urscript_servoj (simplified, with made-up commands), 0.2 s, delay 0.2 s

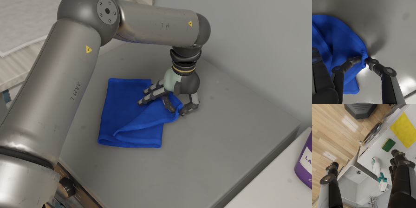R joints 145 -13 -134 60 -77 73 58, 551 21 1183, 0 0 -100, 0 100 0, 126, tips 0 -75 145, 23 74 147, 0 74 147, -23 74 147. L joints -24 116 -25 69 -48 39 -113, 344 770 869, 0 1 -100, 95 -30 0, 8, tips 0 11 145, 23 -103 129, 0 -14 146, -23 -102 129. Torso joints 655. Camera 258 -8 1656, 2 71 -70, 100 2 5
right: servoj([2.5226, -0.2213, -2.3446, 1.0495, -1.3449, 1.2678, 1.0137])
right: rq_move(0)
right: set_thumb([0.000, -0.075, 0.145])
right: set_index([0.023, 0.074, 0.147])
right: set_middle([0.000, 0.074, 0.147])
right: set_ring([-0.023, 0.074, 0.147])
left: servoj([-0.4179, 2.0330, -0.4348, 1.2017, -0.8324, 0.6805, -1.9758])
left: rq_move(239)
left: set_thumb([0.000, 0.011, 0.145])
left: set_index([0.023, -0.103, 0.129])
left: set_middle([0.000, -0.014, 0.146])
left: set_ring([-0.023, -0.102, 0.129])
set_torso([0.655])

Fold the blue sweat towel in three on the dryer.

right: servoj([2.5225, -0.2243, -2.3482, 1.0466, -1.3436, 1.2713, 1.0129])
left: servoj([-0.4200, 2.0303, -0.4330, 1.2012, -0.8302, 0.6803, -1.9754])
left: rq_move(255)
left: set_thumb([0.000, 0.001, 0.143])
left: set_index([0.023, -0.102, 0.130])
left: set_middle([0.000, -0.006, 0.144])
left: set_ring([-0.023, -0.101, 0.130])
